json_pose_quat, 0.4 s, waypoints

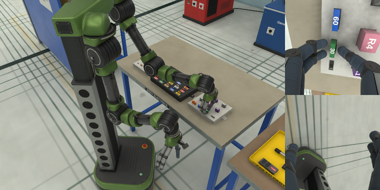R 379 -446 76, -14 -44 -89, -57 -70 43, 126, tips 0 -75 146, 12 74 147, -12 74 147. L 589 -63 43, -8 -7 -99, 72 69 -11, 19, tips 0 18 145, 12 -17 147, -12 -17 147. Base. Camera 394 -1098 1080, -13 74 -66, 99 11 -7
{"right": {"position": [0.379, -0.446, 0.076], "rotation": [0.236, 0.922, -0.307, 0.001], "gripper": 0.126, "thumb": [0.000, -0.075, 0.146], "index": [0.012, 0.074, 0.147], "middle": [-0.012, 0.074, 0.147]}, "left": {"position": [0.589, -0.063, 0.043], "rotation": [0.022, -0.393, -0.918, 0.049], "gripper": 0.019, "thumb": [0.000, 0.018, 0.145], "index": [0.012, -0.017, 0.147], "middle": [-0.012, -0.017, 0.147]}, "base": [0.000, 0.000, 0.000]}

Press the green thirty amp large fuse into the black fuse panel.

{"left": {"position": [0.589, -0.062, 0.042], "gripper": 0.007, "thumb": [0.000, 0.013, 0.145], "index": [0.012, -0.010, 0.147], "middle": [-0.012, -0.010, 0.147]}}
